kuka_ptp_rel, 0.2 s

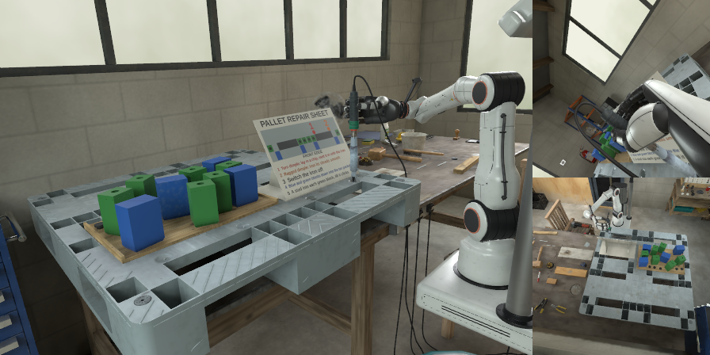R joints 39 0 107 56 113 -56, 539 -23 1266, 0 100 4, 100 0 6, 26, tips 22 45 175, 29 93 177, 6 92 177, -18 91 173, -40 93 155. Torso joints 373. Base. Camera -223 1093 1396, 72 -63 -28, -67 -74 -6

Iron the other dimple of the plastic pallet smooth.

GRIP(10.9)
